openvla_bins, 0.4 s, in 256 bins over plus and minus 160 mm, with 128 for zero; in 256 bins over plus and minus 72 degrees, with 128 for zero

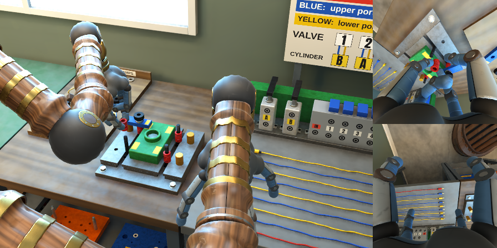R 92 176 965, 3 79 61, -34 -56 75, 195, tips 0 -110 179, 109 0 179, 0 109 179, -109 0 179. L -194 -14 1346, 27 78 56, -94 9 32, 0, tips 0 45 179, 20 1 184, 0 26 114, -18 0 184. Base. Camera 952, -3 -79 -61

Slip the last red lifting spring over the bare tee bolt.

128 128 128 128 128 128 255 128 128 128 128 128 128 128 128 128 128 128 128 131 139 120 128 130 130 0 128 128 128 128 128 128 128 128 128 128 128 128 128 128 128
